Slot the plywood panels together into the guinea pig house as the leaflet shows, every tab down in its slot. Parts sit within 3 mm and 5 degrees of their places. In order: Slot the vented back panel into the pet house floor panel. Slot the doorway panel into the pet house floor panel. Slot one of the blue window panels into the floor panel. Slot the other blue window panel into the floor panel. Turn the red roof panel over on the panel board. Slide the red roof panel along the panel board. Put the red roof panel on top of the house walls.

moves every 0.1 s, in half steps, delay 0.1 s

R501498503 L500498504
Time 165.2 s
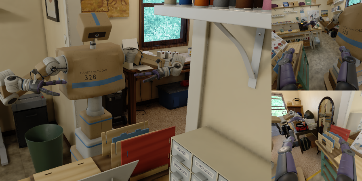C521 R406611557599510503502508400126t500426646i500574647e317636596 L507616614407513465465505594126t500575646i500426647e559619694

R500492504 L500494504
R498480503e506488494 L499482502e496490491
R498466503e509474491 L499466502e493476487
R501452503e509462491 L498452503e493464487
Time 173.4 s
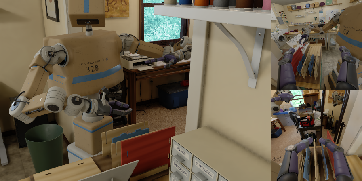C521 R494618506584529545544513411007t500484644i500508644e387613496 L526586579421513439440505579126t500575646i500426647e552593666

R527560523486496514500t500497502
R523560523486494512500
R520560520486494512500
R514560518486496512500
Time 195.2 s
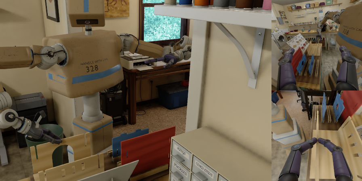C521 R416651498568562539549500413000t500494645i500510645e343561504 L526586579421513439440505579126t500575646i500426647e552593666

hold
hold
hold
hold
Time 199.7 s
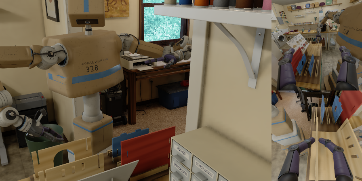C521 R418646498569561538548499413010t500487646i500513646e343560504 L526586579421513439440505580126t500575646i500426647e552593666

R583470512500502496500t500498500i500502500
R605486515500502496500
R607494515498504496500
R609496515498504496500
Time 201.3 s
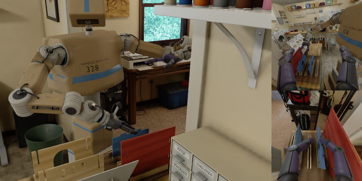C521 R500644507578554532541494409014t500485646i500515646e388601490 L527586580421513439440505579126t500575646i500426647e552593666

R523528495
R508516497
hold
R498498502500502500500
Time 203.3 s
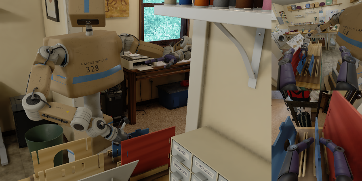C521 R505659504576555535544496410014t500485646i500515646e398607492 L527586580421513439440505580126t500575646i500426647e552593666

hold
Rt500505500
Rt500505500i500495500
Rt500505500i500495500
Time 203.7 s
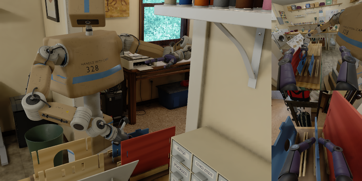C521 R505659504576555535544496410004t500490646i500511647e398607492 L527586580421513439440505579126t500575646i500426647e552593666

Rt500504498i500494497
Rt500513493i500479489
Rt500522486i500466478
Rt500525484i500464475
Rt500525485i500464475
hold
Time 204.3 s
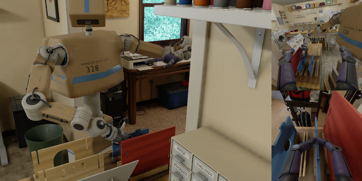C521 R505659504576555535544496410000t500493645i500509646e398607492 L527586580421513439440505579126t500575646i500426647e552593666

Rt500524486
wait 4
R496496502
hold
hold
hold
R498494502 L498494502
R498484502e507496505 L498486502e501486494
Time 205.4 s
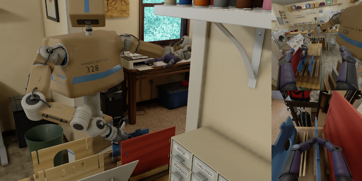C521 R505658504576555535544496410000t500493645i500509646e398607492 L527586580421513439440505579126t500575646i500426647e552593666

R498472500e509490509 L496474503e499476492
R498460502e511478511 L496462503e499462492
R498452504e509470509 L496452503e499454492
R498442502e509464507 L496442502e501448490
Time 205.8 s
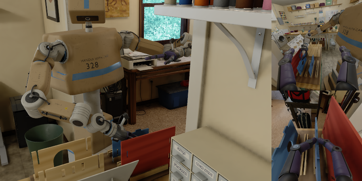C521 R505651504576555535544496410000t500493645i500509646e398603494 L527579580421513439440505580126t500575646i500426647e551587665

R498438502e509462507 L496440502e501446490
R500440502e509460505 L498442502e501446492
R498452502500498500500e509462505 L498452502e501452494
R498454502e509464505 L496454502e501454494
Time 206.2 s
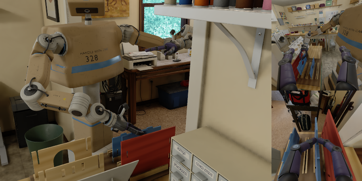C521 R505640504576555535544496410000t500493645i500509646e399595495 L527568580421513439439505579126t500575646i500426647e552577664

R498456502e509464505 L496458502e501456494
R498456502e507464505 L496456503e501456494
R498456502e507464505 L496458503e501456494
R498456504e507464505 L496456503e501454494
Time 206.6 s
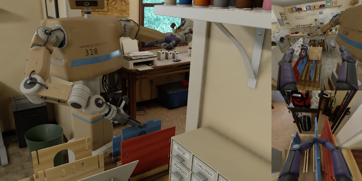C521 R505632504576555535544496410000t500493645i500509646e399588496 L527559580421513439440505579126t500575646i500426647e551569664

R498458502e507464505 L496458502e500454496
R498454502e507464505 L496454502e500454496
R498456502e507464505 L496456502e500454496
R498454502e509464505 L496454503e501454494
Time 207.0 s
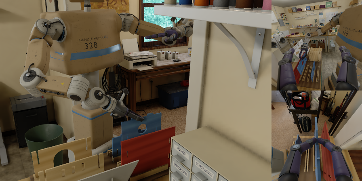C521 R505623504576555535544496410000t500493645i500509646e399581497 L527551579421513439440505580126t500575646i500426647e551560664

R498458502e509466507 L498458504e500454496
R498462502e509468509 L498462502e500458496
R498470502e511470509 L496472502e498462498
R498482502e511484509 L496484502
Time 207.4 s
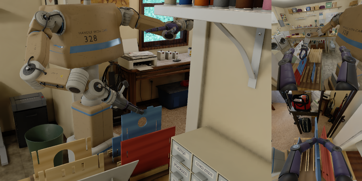C521 R505617504576555535544496410000t500493645i500509646e400576498 L527544579421513439440505579126t500575646i500426647e551554664

hold
hold
L496496503
hold
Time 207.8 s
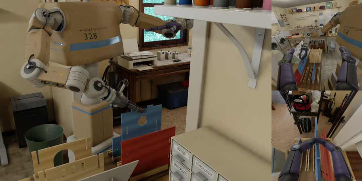C521 R505616504576555535544496411000t500493645i500509646e401574499 L527543579421513439440505580126t500575646i500426647e551551664

hold
B499500493
B495501478
B491501459
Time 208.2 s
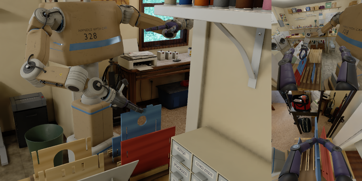C521 R502616502577555533542496409000t500493645i500509646e397574501 L526543578420513442442505581126t500575646i500426647e552552662

B489501447
B488502442
B489502446
B491501457
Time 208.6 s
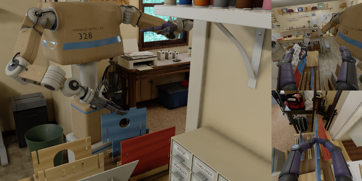C521 R483616497581555523529496405000t500493645i500509646e382574508 L516543569413513453453505588126t500575646i500426647e554552651

B495500476
hold
hold
hold
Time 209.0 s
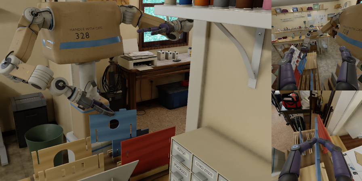C521 R475616496582555518524496403000t500493645i500509646e372574514 L513543565410513458459505591126t500575646i500426647e555551642

hold
hold
hold
hold
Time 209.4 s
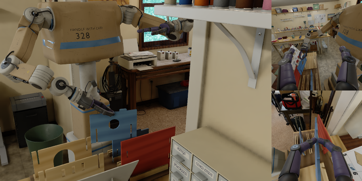C521 R474616496582555518524496403000t500493645i500509646e372574514 L512543565410513458458505591126t500575646i500426647e555552642

hold
hold
hold
R492496505500506500500
R488498505500512500500
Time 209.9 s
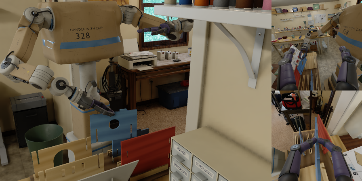C521 R475616496582555518524496403000t500493645i500509646e371574515 L513543565410513458458505591126t500575646i500426647e555551642

R483498508500520500500
R479498510500526500500
R475498511500532498500
R473500511500536498500
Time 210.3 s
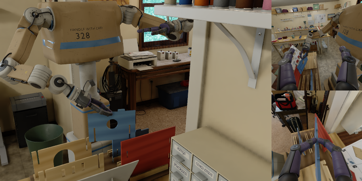C521 R472616496583555507511496401000t500493645i500509646e366578518 L513543565410513458458505591126t500575646i500426647e555552642

R473498511500538498500
R471498511500538500500t500523486i500463474
R473498511500538498500
R473500509500540498500
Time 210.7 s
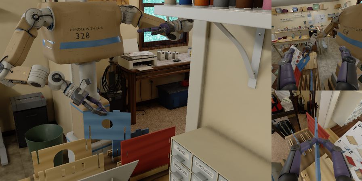C521 R466616498582555483482496402000t500493645i500509646e355585529 L512543565410513458458505591126t500575646i500426647e555551642

R475500509500540498500
R475498507498538500500
R477498506498538500500
R476498504500540498500
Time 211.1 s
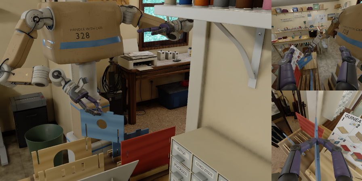C521 R460616498575554462456496410000t500493645i500508646e352591540 L513543565410513458458505591126t500575646i500426647e555551642

R478498502500540498500e521536566
R480498502498540500500e537536565
R480498500498540500500e555538567
R480500500500540500500e573536565
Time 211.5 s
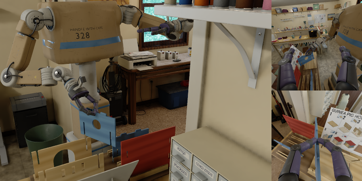C521 R456616498562554443434498425000t500493645i500508646e357598554 L512543565410513458458505591126t500575646i500426647e555551642

R480502498498540500500
R480502498498538502500
R482502498498536502500
R486502499498530502500
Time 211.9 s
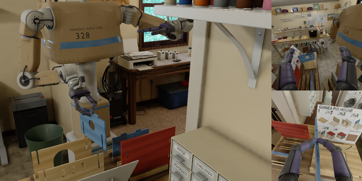C521 R451617497546554430417499445000t500493645i500508646e372602565 L513543565410513458458505591126t500575646i500426647e555551642

R490510499498520502500
R494518499498512502500
R496514498
hold
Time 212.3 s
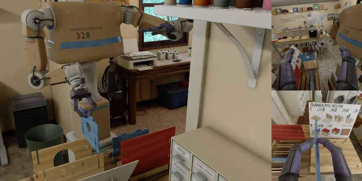C521 R450620497536554424410498456000t500493645i500508646e377603569 L513543565410513458458505591126t500575646i500426647e555551642

hold
hold
hold
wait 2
R496498498
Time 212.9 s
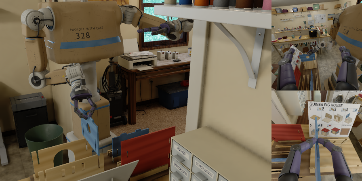C521 R450620497536554424410497456000t500493645i500508646e377603569 L513543565410513458458505591126t500575646i500426647e555551642

hold
hold
R496496500
hold
R498500502
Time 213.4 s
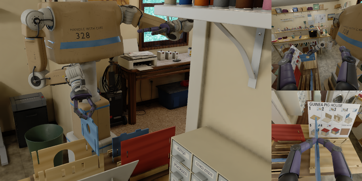C521 R450620496536554424410497456000t500493645i500508646e377603568 L513543565410513458458505591126t500575646i500426647e555551642

R503504506
R505506508
R503506508502498502500
R501506506
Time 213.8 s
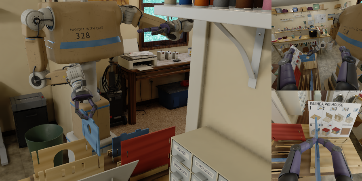C521 R451622498536555424410497456000t500493645i500508646e378603569 L513543565410513458458505591126t500575646i500426647e555551642

hold
hold
hold
hold
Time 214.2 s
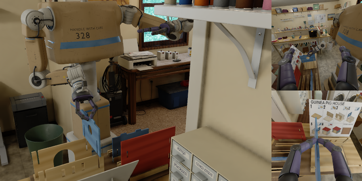C521 R451623498536555425411497455000t500493645i500508646e378603569 L513543565410513458458505591126t500575646i500426647e555551642

R498498500
R498502500
R498504500
R496508500
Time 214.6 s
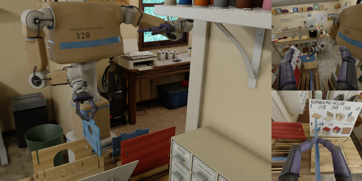C521 R451623498536555425411497455000t500493645i500508646e378603569 L513543565410513458458505591126t500575646i500426647e555551642

R496514502e493500491
R496522502
R498528500
R498534500
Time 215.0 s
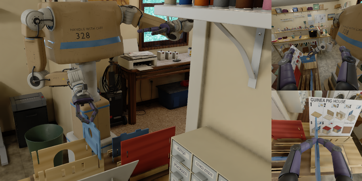C521 R451628498536555425411497455000t500493645i500508646e375603568 L513543565410513458458505591126t500575646i500426647e555551642

R496534500
R496534502
R496530502
R496526500
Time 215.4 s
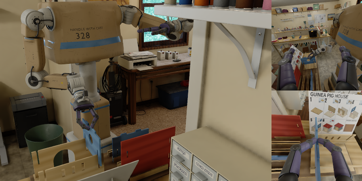C521 R451635498536555425411497455000t500493645i500508646e374603568 L513543565410513458458505591126t500575646i500426647e555551642

R496520500
R498518502
R498514502
R498514500
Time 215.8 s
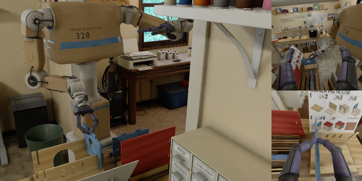C521 R451640498536555425411497455000t500493645i500508646e373603569 L513543565410513458458505591126t500575646i500426647e555551642

R496516500
R496522500
R498526502e501500492
R498530502
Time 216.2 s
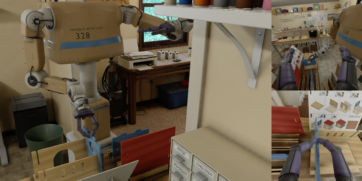C521 R451645498536555425411497455000t500493645i500508646e373603568 L513543565410513458458505591126t500575646i500426647e555551642

R496534500
R496534500
R496530500
R498526500
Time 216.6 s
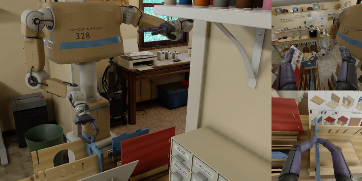C521 R451652498536555425411497455000t500493645i500508646e374603568 L513543565410513458458505591126t500575646i500426647e555551642

R498522500
R498516500
R496508502
R496502500
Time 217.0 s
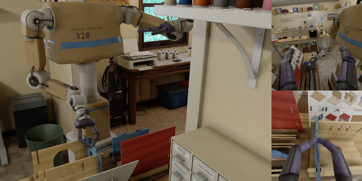C521 R451656498536555425411497455000t500493645i500508646e375603568 L513543565410513458458505591126t500575646i500426647e555551642

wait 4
R498498498t500518491i500470482
Rt500506497i500489495
Rt500499500i500501500
Rt500497500i500503500
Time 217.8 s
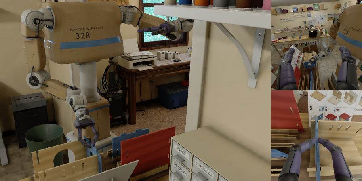C521 R451656498536555425411497455001t500492645i500509646e375603568 L513543565410513458458505591126t500575646i500426647e555551642

Rt500495500i500505500
Rt500493500i500506500
R498496502t500494501
hold
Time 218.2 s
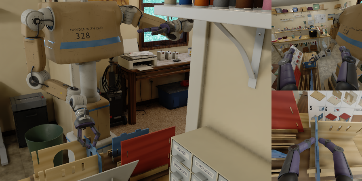C521 R451656497536555425411497455010t500487645i500513646e375603568 L513543565410513458458505591126t500575646i500426647e555551642

R496494502
R496484500
R496468500
R498450500
